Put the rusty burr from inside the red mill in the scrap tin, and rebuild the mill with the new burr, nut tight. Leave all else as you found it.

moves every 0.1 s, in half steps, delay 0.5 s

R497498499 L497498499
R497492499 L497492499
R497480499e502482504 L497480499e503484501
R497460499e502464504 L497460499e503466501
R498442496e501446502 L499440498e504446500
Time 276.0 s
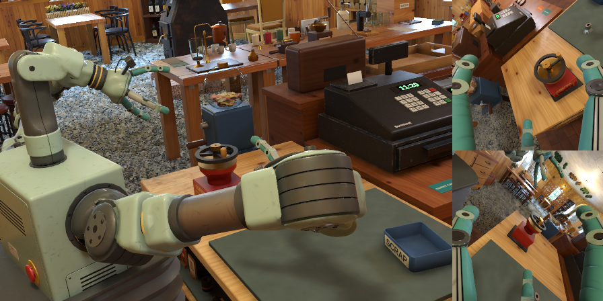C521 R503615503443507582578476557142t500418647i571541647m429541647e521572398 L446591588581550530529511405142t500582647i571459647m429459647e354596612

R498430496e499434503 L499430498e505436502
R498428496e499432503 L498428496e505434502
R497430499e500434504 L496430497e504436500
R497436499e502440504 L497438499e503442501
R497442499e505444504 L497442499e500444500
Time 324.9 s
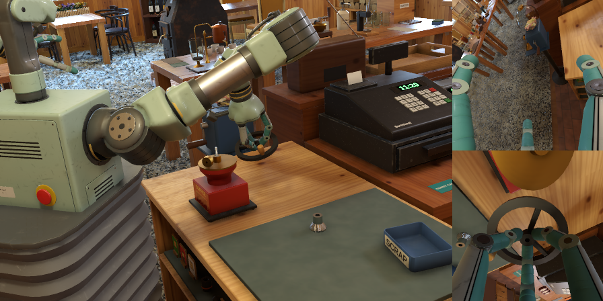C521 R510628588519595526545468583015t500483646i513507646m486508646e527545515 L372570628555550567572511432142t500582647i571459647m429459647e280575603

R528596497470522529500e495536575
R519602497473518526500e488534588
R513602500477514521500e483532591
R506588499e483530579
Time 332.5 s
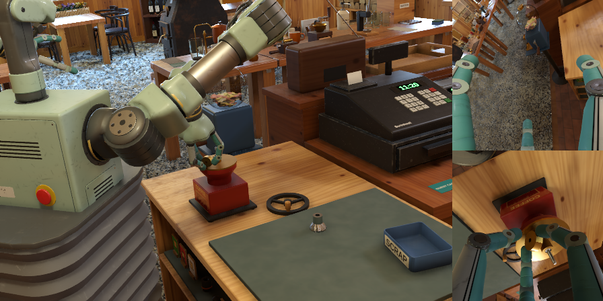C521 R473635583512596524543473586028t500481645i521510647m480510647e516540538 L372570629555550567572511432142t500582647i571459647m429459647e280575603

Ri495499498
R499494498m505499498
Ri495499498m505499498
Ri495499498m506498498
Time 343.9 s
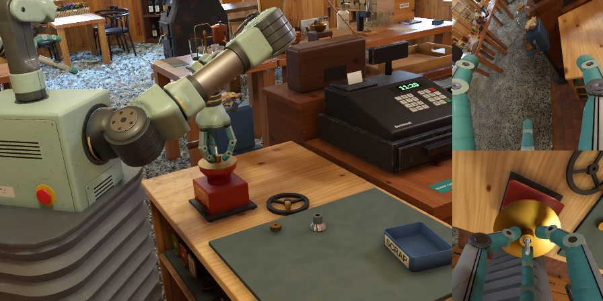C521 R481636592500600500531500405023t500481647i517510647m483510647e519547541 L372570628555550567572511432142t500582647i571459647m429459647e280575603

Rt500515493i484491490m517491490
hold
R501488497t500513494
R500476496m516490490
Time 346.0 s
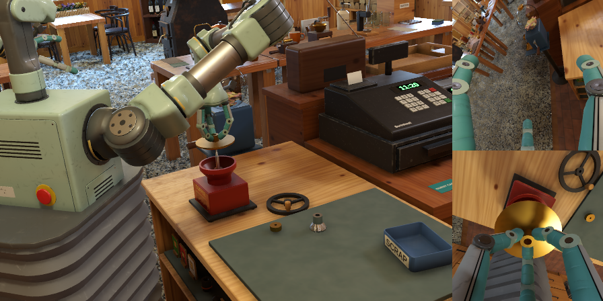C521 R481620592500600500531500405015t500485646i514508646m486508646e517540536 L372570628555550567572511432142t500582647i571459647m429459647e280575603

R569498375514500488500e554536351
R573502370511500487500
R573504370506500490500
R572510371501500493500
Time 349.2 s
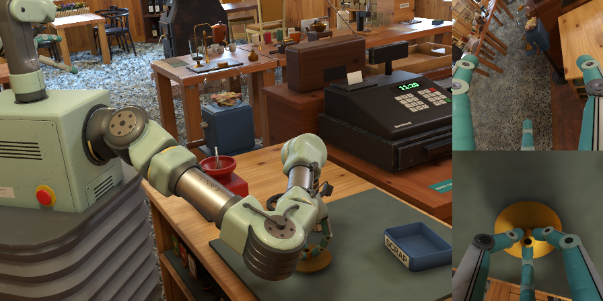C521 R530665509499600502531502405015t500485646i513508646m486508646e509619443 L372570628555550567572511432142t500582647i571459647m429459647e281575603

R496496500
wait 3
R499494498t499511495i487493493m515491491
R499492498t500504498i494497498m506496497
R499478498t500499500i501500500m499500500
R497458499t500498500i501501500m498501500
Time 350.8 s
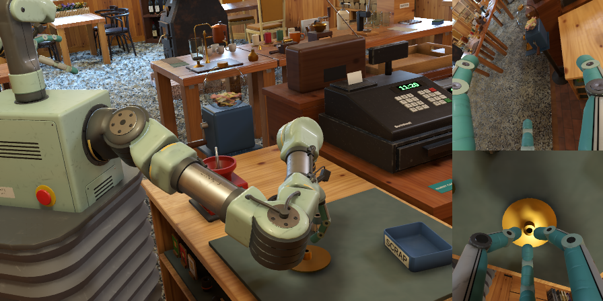C521 R529654511501600502531502405023t500480647i516510647m482510647e511614443 L372570628555550567572511432142t500582647i571459647m429459647e281575603

R430436615504500500500
R428446616505500502500
R425456619507502501500e536338626
R422464621510502502500
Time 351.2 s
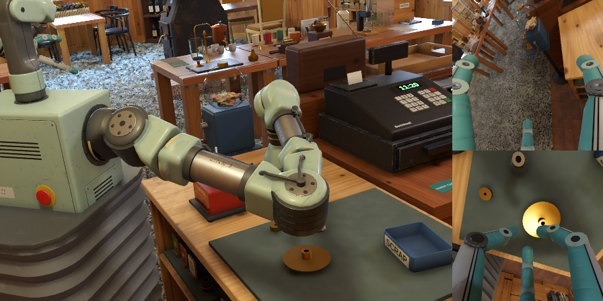C521 R523636522509600504531501405031t500476647i521512647m479512647e522605452 L372570628555550567572511432142t500582647i571459647m429459647e281575603

R418472626511502503500
R416480631512500505500
R417486633508500507500
R417490633503498510500
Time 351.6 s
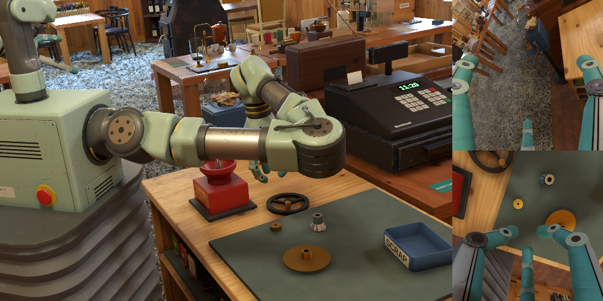C521 R513626539511599505532502405032t500476647i521512647m479512647e533588471 L372570628555550567572511432142t500582647i571459647m429459647e281575603

R420492634496498514500e458420663
R420496631491498516500e446434663
R427498623485500515500e445452652
R435500607486500512500
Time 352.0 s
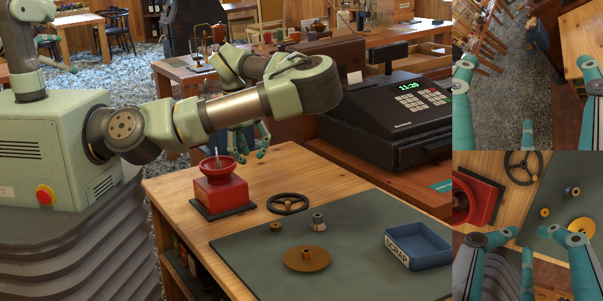C521 R501622558511599510531506405032t500476647i521512647m479512647e535565492 L372570628555550567572511432142t500582647i571459647m429459647e280575603

R450504581489500508500
R466506555494500506500
R482506530
hold
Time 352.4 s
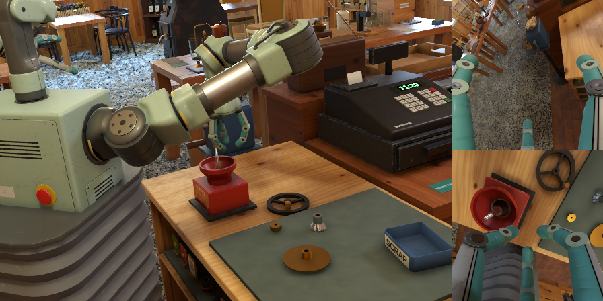C521 R489621579505600507531505405032t500476647i521512647m479512647e530551517 L372570628555550567572511432142t500582647i571459647m429459647e280575603

R497500504
hold
hold
hold
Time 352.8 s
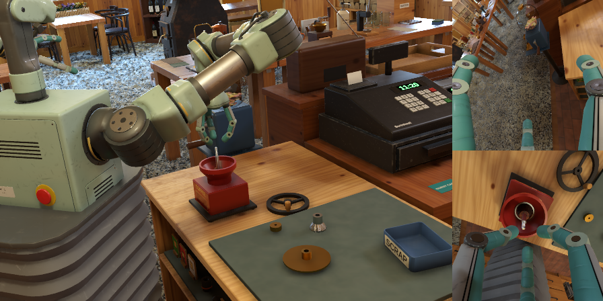C521 R481622591501600500531500405032t500476647i521512647m479512647e522548535 L372570629555550567572511432142t500582647i571459647m429459647e280575603

hold
hold
R503498496
hold
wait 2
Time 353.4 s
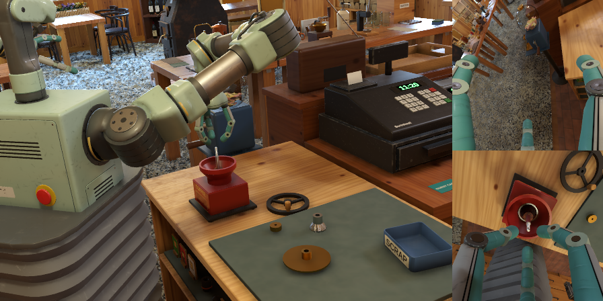C521 R480622593500600500531500405032t500476647i521512647m479512647e521548537 L372570628555550567572511432142t500582647i571459647m429459647e280575603

hold
R500516496t500502499i498499499m502499499
R500534496t500506498i493496497m507496497
R502560495t500501500i499499500m502499500
R501576497t500504499i494497498m506497498e502528521
R503584496t500500501i500500501m500500501e500530525
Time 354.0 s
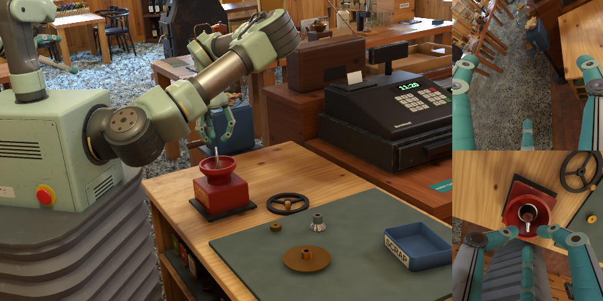C521 R481622593500600500531500405032t500476647i521512647m479512647e521548537 L372570628555550567572511432142t500582647i571459647m429459647e280575603

R501580497t500502499i498499499m503499499
R500566496t500506498i493496497m508496497
R498550496t500501500i499500500m501500500
R498536496t500504499i495497498m505497498
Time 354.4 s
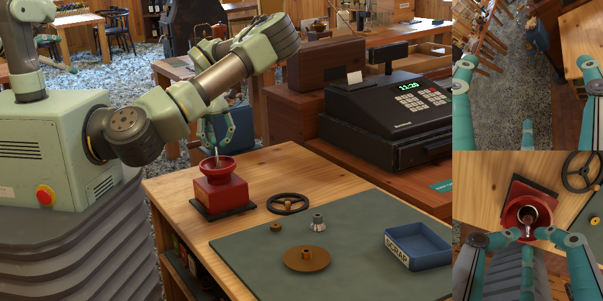C521 R481628592500600500531500405024t500480646i517510645m483510645e522550538 L372570628555550567572511432142t500582647i571459647m429459647e280575603

R499526498t500496502i505503503m494503503
R501516497
Ri506503503
Rt500498501i507503504
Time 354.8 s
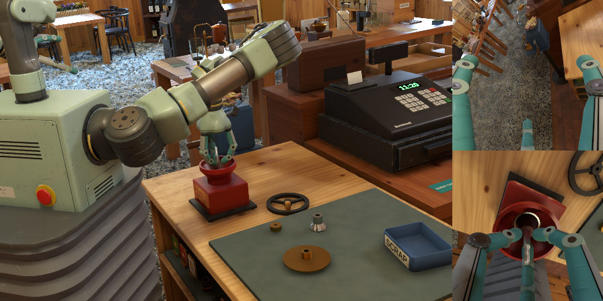C521 R481640592500600500531500405014t500484644i513507644m488507644e522554541 L372570629555550567572511432142t500582647i571459647m429459647e280575603

Ri508504505
Ri509504505
Ri508504504
Ri503502502
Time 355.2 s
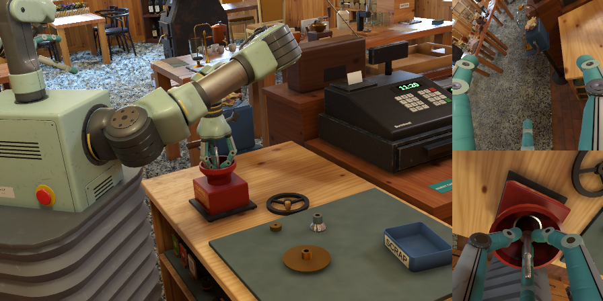C521 R481643592500600501531500405018t500481646i512508643m484509646e522556542 L372570628555550567572511432142t500582647i571459647m429459647e280575603

hold
Rt500506500i495497500m504497500
Ri493496499
Rt500501500i492495498
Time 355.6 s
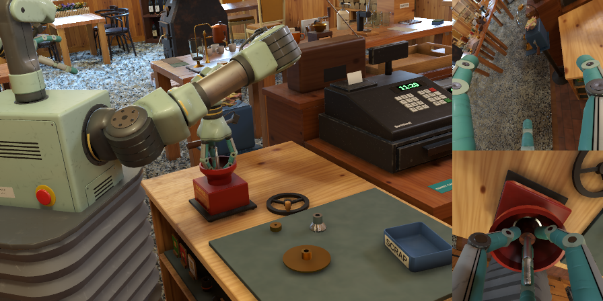C521 R481645592500600500531500405024t500480647i518510647m483510646e522557543 L372570629555550567572511432142t500582647i571459647m429459647e280575603

Rt500503499i496497498m502499499
Rt500508496i490494494m508495495
Rt500514494i484491491m514492492
R499496498t500516492i481490489m518490490
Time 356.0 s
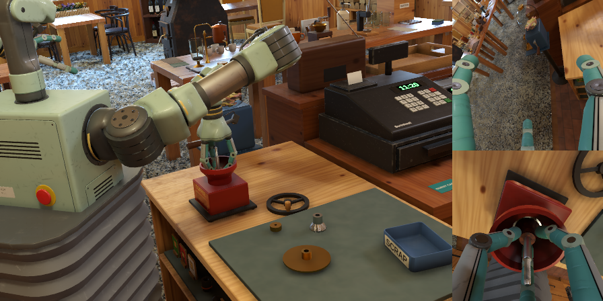C521 R481645592500600500531500405021t500482647i517510648m484509647e522557543 L372570628555550567572511432142t500582647i571459647m429459647e280575603

R499488498t500515493i482490490m517490490
R499476498
R499460498
R501442497
R501428497e496468484
R501416497
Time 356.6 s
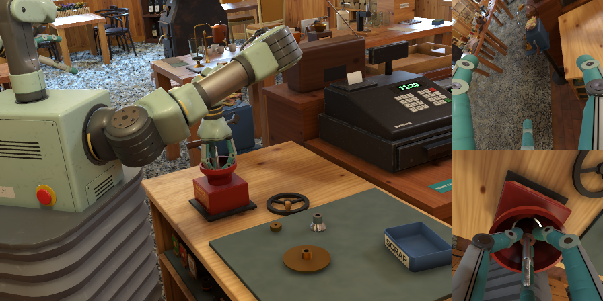C521 R481645592500600500531500405017t500484647i514508647m485509646e522557543 L372570629555550567572511432142t500582647i571459647m429459647e280575603

R499410498
R498410496
R498416496
R498426496
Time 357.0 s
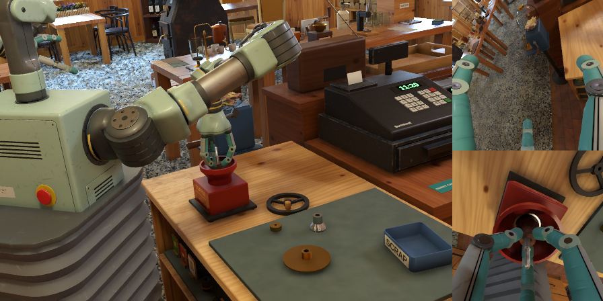C521 R481639592500600500531500405017t500484647i514508647m485509646e522554542 L372570628555550567572511432142t500582647i571459647m429459647e280575603

R501442497
R501458497i482491490m517489490
R501474497
hold
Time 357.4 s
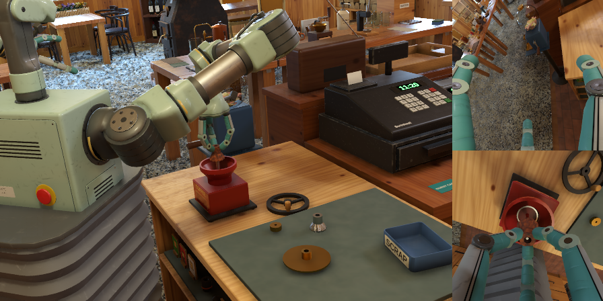C521 R481625592500600500531500405017t500484647i514508647m485509646e520546537 L372570628555550567572511432142t500582647i571459647m429459647e280575603

hold
hold
hold
R511496487e510510490
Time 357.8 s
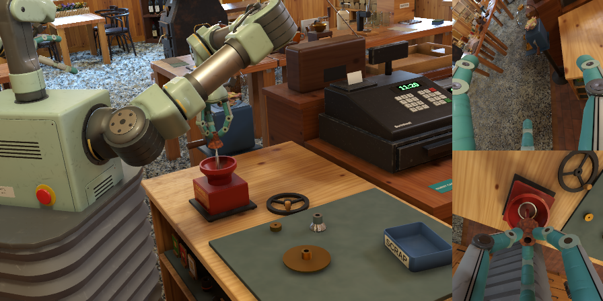C521 R481618592500600500531500405017t500484647i514508647m485508646e519543535 L372570628555550567572511432142t500582647i571459647m429459647e280575603

R528496476504500498500
R556496452511500494500
R581496432519500490500
R601496414526500481500
R612498404532500474500e552544343
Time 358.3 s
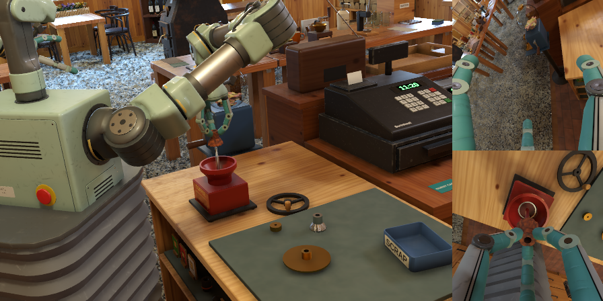C521 R481617592500600500531500405017t500484647i514508647m485508646e519542535 L372570629555550567572511432142t500582647i571459647m429459647e280575603

R615498400532500467500e546558339
R615498400529502462500e538574342
R614498403524502460500
R615498405517502459500
